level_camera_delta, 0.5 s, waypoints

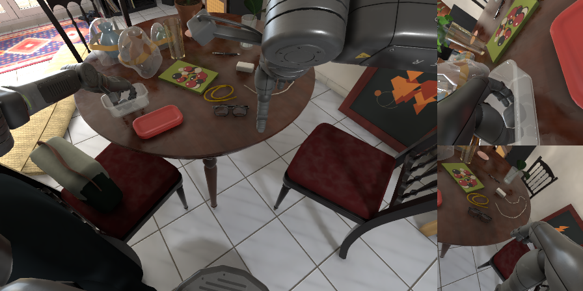R 82 280 311, 0 100 0, 22 0 98, 96, tips 15 -12 123, 21 106 124, 4 106 125, -13 107 122, -28 104 102. L -364 550 621, -20 97 13, -54 0 -84, 43, tips 15 -17 125, 24 -75 126, 7 -75 126, -10 -42 57, -22 -40 52. Camera 1325, -1 80 60, 100 2 0

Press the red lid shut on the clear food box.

R500500500500500500500t500500500 L500467501500500500502t500500500i500499500m500498500r500502508l500501505
